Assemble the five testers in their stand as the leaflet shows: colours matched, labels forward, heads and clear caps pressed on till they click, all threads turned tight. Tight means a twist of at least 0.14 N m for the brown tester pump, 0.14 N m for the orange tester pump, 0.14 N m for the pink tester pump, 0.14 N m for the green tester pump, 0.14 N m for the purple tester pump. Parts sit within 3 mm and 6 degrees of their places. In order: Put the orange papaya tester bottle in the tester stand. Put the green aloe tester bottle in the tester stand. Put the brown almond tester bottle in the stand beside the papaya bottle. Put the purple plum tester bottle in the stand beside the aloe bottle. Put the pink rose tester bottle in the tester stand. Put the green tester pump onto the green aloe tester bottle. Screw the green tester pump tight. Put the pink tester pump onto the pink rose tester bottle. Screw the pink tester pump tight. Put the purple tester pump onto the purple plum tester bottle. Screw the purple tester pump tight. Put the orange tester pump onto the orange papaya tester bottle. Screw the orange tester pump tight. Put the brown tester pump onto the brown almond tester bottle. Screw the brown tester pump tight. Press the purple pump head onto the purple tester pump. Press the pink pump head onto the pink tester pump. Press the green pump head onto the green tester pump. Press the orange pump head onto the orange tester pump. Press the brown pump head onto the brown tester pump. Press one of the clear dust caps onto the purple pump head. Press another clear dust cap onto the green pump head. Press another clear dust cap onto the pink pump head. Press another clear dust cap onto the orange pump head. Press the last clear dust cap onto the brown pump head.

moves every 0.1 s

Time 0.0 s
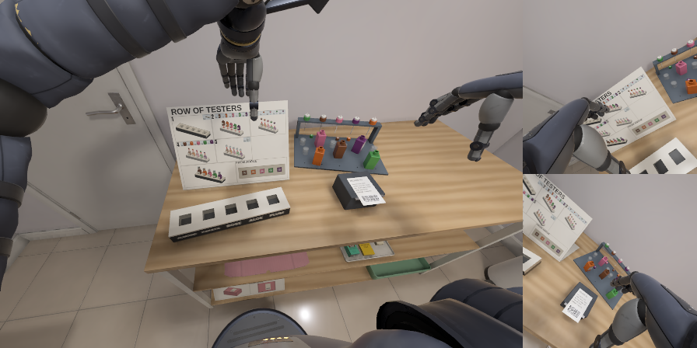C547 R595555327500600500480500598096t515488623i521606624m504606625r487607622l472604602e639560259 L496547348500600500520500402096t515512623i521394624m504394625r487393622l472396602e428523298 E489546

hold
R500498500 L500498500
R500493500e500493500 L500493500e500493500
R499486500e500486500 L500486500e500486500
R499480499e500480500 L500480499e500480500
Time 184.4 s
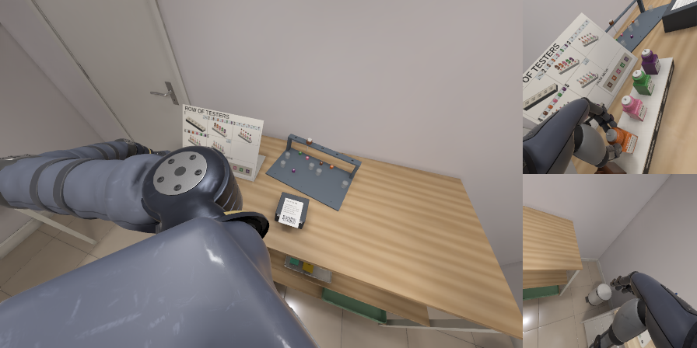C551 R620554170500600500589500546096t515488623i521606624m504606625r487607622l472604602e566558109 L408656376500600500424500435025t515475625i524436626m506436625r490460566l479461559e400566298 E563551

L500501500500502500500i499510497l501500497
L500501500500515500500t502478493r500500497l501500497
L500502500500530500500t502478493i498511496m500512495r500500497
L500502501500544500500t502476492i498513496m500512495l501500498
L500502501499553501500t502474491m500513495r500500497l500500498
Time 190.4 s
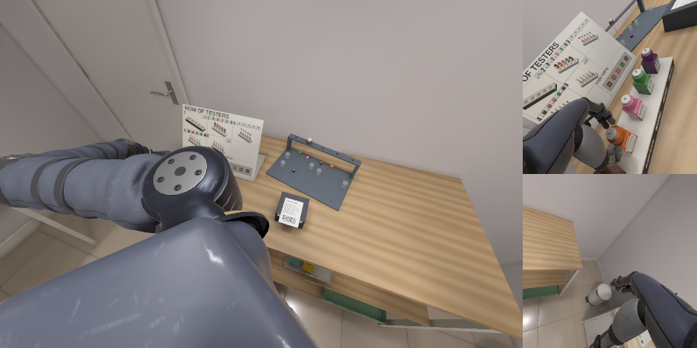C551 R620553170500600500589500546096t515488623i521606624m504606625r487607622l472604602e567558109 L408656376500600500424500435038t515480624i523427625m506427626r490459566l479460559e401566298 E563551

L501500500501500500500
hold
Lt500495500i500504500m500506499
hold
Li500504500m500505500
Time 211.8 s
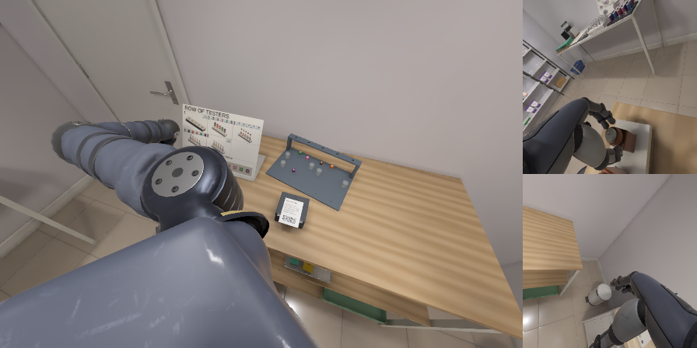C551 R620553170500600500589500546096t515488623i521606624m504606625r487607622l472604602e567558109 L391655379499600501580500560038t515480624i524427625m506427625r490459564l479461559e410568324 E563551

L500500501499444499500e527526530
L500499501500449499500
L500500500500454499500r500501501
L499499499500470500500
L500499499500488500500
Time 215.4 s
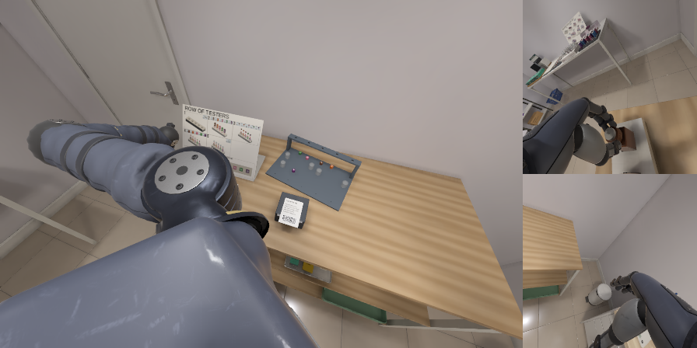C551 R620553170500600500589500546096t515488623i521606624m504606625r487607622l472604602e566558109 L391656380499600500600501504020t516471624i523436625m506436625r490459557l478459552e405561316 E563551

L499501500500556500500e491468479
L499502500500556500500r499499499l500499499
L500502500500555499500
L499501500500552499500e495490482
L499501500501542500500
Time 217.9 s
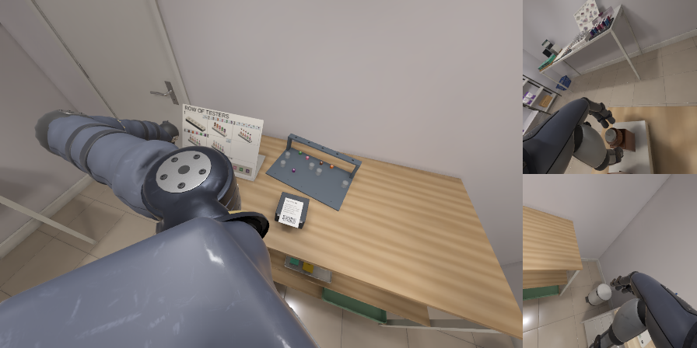C551 R620553170500600500589500546096t515488623i521606624m504606625r487607622l472604602e567558109 L390656380500600501595500530041t515481625i524426625m506425625r490459564l478461559e408560322 E563551

L500500500499443500500r500500502
L500500501499444500500e523528527
L500500501500447500500
L501500500500452500500
L500499500500460500500
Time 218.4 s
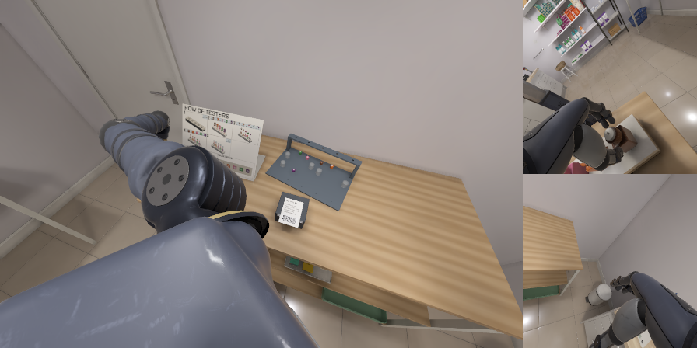C551 R620553170500600500589500546096t515488623i521606624m504606625r487607622l472604602e567558109 L391656380500600500520499598041t515481625i524426625m506425625r490459566l479461560e420574336 E563551

L500499500500476500500
hold
L500500499499499500500
hold
hold
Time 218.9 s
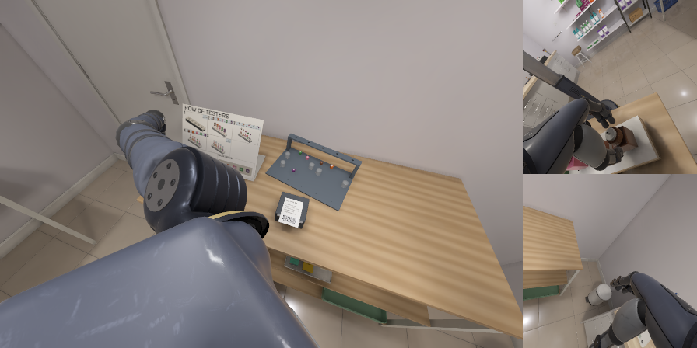C551 R620553170500600500589500546096t515488623i521606624m504606625r487607622l472604602e567558109 L391655380500600500506500600041t515481625i524426625m506425625r490459566l479461560e425577340 E563551

Lt500495500i500503500m500504500
Lt500494500i500504500m500505500
Li500504500
Lt500495500i500504500m500505500
Lt500495500i500504500m500505500
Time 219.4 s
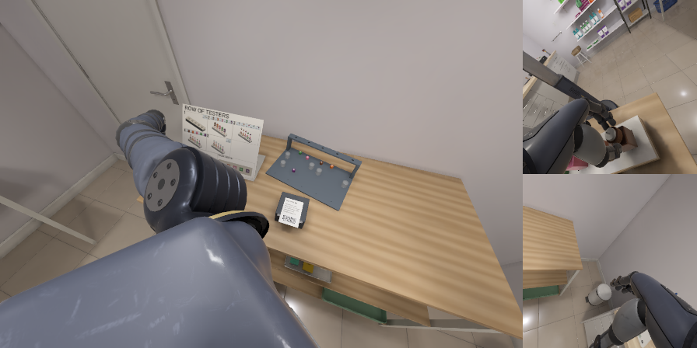C551 R620553170500600500589500546096t515488623i521606624m504606625r487607622l472604602e567558109 L391655380500600500506500600028t515475625i524431625m506432625r490459566l479461560e425577340 E563551

Lt500495500i500504500m500505500
Lt500495500i500504500m500505500
Lt500500499i500504501m501500500
Lt500498499i500499500m500501499
Lt501486496i499504498m500506497r500500499l500500499
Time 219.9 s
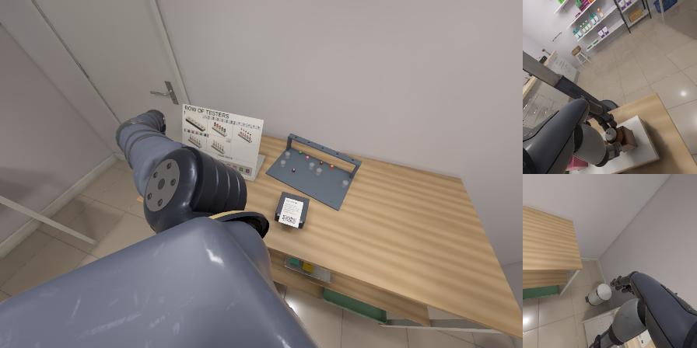C551 R620553170500600500589500546096t515488623i521606624m504606625r487607622l472604602e567558109 L391655380500600500506500600024t515473624i524434626m506434625r490459566l479461560e425577340 E563551

Lt502475492i498509496m499512495r500500497l500500497
Lt502477493i499510497m500511496l501500497
L500500500500502500500r500500497
L500501500500514500500t501480493m500511496r500500497l501499497e489498488
L500502500500530500500
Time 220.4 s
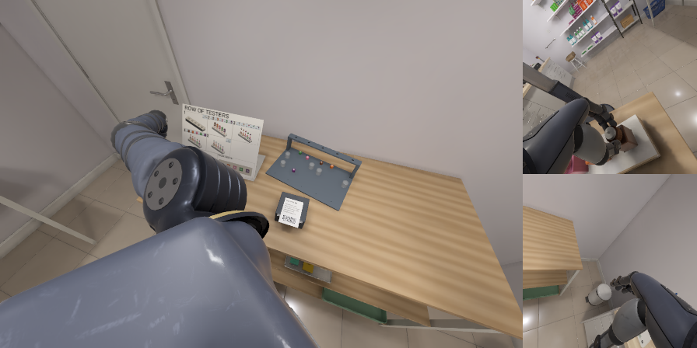C551 R620553170500600500589500546096t515488623i521606624m504606625r487607622l472604602e566558109 L391656380500600500520500598020t516470624i524434625m506435625r490460561l479460556e423577338 E563551

L499501500501543500500t501478493i498511497m499512496r500500497e473483473
L499501499501552500500t502476491i498512496m499513495r500499497l500500498
L499501500500555500500t502473489i498514496m500515494l500500498e475476471
L500502500500556500500t502471489r500499497l500500498
L500502500500556500500l500499498
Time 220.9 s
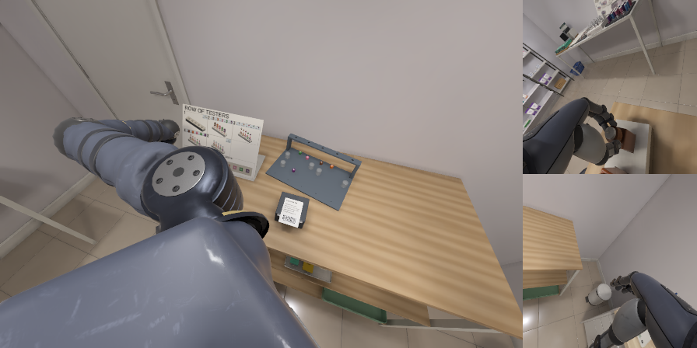C551 R620553170500600500589500546096t515488623i521606624m504606625r487607622l472604602e566558109 L391656380500600500592500540020t516470624i524435625m507435625r490459557l479460553e410566325 E563551

L500502500500556500500r500499498
L499502500500556500500e486473473
L499502500501556500500
L499502500501556500500e489481470
L499502500500555500500
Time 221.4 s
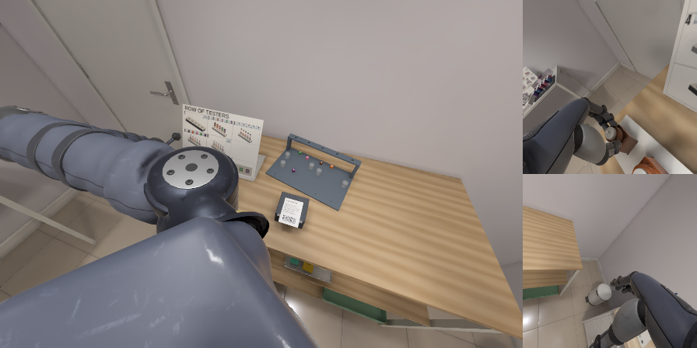C551 R620553170500600500589500546096t515488623i521606624m504606625r487607622l472604602e566558109 L391656380500600500587500451020t516470624i525435625m507435625r490458556l478459551e403552311 E563551

L499502500500552500500e494490479
L499502501500546500500
L499502500501529499500
L499502500500511499500
hold
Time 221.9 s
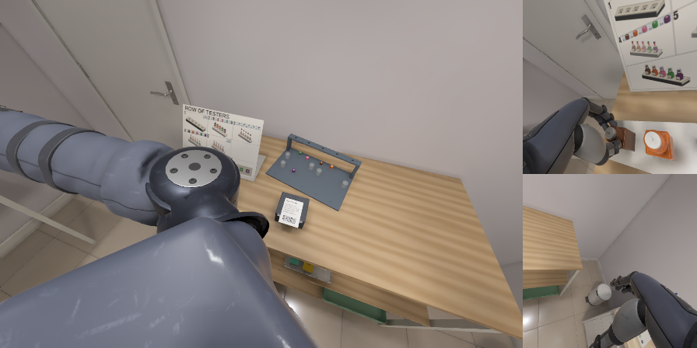C551 R620553170500600500589500546096t515488623i521606624m504606625r487607622l472604602e567558109 L391656379500600500539500408020t516470624i525435625m507435625r490458556l478459551e402547306 E563551

hold
L499501501t501478492i498510497m499511496r499499500
Lt500492498i499504499m500504499r500499500
L499500501t500501500i500499500m500499500r500501500
Lt500502500i500498500m500498500r500501500
Lt500503500i500496500m500497500
L499500501501497500500t500503500i500496500m500496500
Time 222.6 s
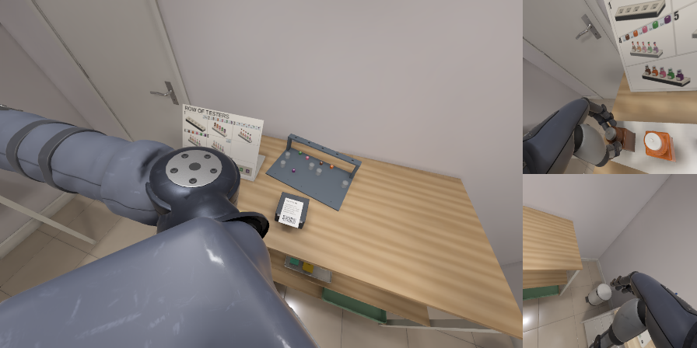C551 R620553170500600500589500546096t515488623i521606624m504606625r487607622l472604602e566558109 L391656379500600500540500408027t516473624i524432625m507432625r490458556l478459551e402547306 E563551

L499500501501485500500t500510500i500492500m500491500r500500503l500501502
L500500500500471500500t499508500i500495500m500493500r500501504l500502505
L501500500499457500500i499496500r500501508l500501504
L501500501500448500500t499501500e507509524
L500500501500445500500l500500502
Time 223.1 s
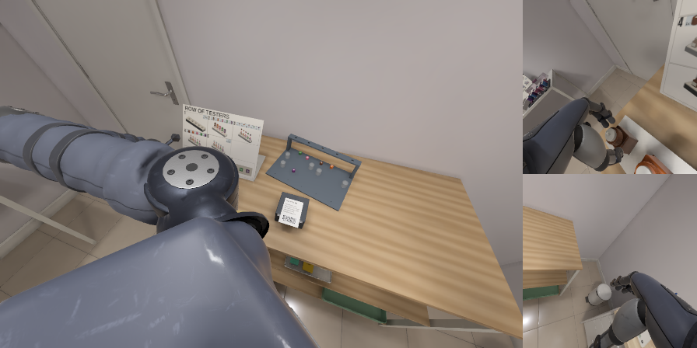C551 R620553170500600500589500546096t515488623i521606624m504606625r487607622l472604602e566558109 L391656380501600501589500455042t515482624i524425625m507425625r490460564l478460556e403551310 E563551

L500500501499444501500r500500502
L500500500499444500500e513522530
L501500501499444500500r500500501l501500502e514530527
L500500500499443500500e516532525
L500500500499443500500
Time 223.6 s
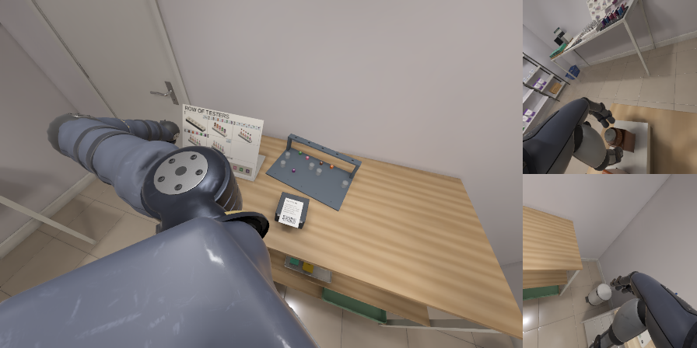C551 R620553170500600500589500546096t515488623i521606624m504606625r487607622l472604602e566558109 L391656380500600501590500544041t515481624i524425625m507425625r490460566l479461558e410563324 E563551

L500500500499444500500l500500501e522528527
L500500501500445500500
L501500500500450500500
L500499500500456500500
L500499500500471500500
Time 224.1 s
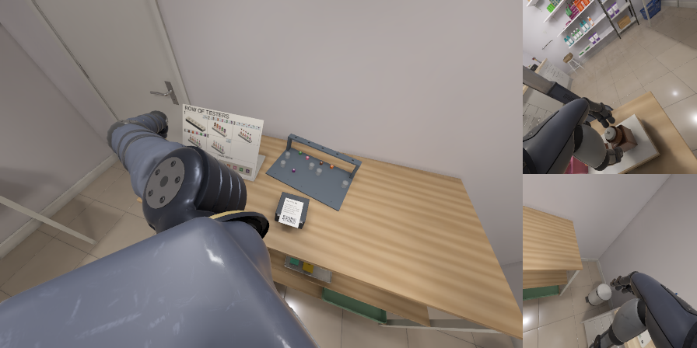C551 R620553170500600500589500546096t515488623i521606624m504606625r487607622l472604602e567558109 L391656380500600501511499599041t515481624i524425625m507425625r490460566l479461559e422576337 E563551

L500499500500488500500
L499500499
hold
hold
hold
Lt500495500i500504500m500505500
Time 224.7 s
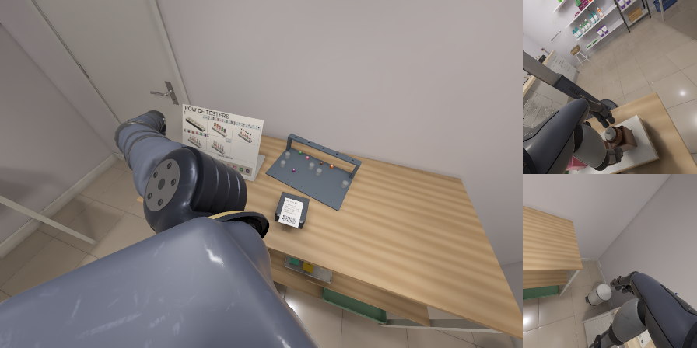C551 R620553170500600500589500546096t515488623i521606624m504606625r487607622l472604602e567558109 L391656380500600501506499600041t515481624i524425625m507425625r490460566l479461559e424577339 E563551

hold
Lt500495500i500504500m500505500
Lt500495500i500504500m500505500
Lt500496500i500504500m500505500
Lt500496500i500504500m500505500
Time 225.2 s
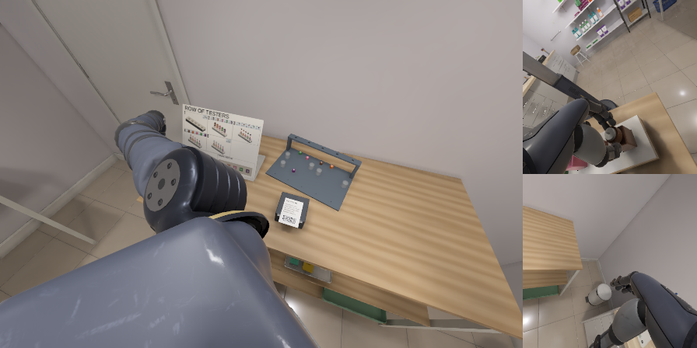C551 R620553170500600500589500546096t515488623i521606624m504606625r487607622l472604602e567558109 L391656380500600501506499600029t515475625i524431625m507432625r490460566l479461559e424577339 E563551

Lt500495500i500504500m500505500
Lt500500499i500504500m499500500
Li500504500
Lt500495499i500501500m500503499
Lt501482496i499505498m500509497r500500498l500500499
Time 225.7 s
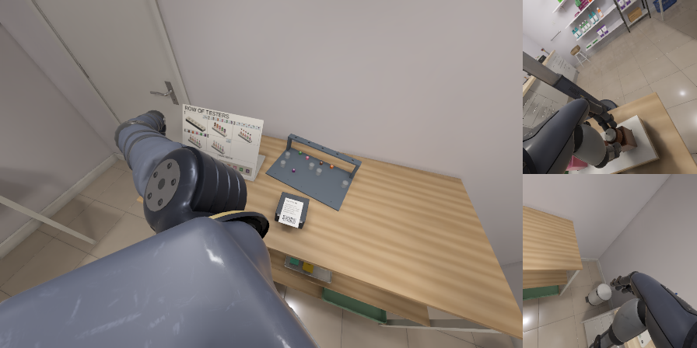C551 R620553170500600500589500546096t515488623i521606624m504606625r487607622l472604602e567558109 L391656380500600501506499600024t515474624i524435625m506434626r490460566l479461559e424577339 E563551

Lt502476493i499508497m500512496r500500497l501500497
L500500500499504500500t502479494
L500501500499517500500t502479493i499510497m499512495r500500497e489499488
L500501500500532500500t502479493i498510497r500500497l500500498
L499501500501545500500t501476492i498511497m500513495l500500498e473483474
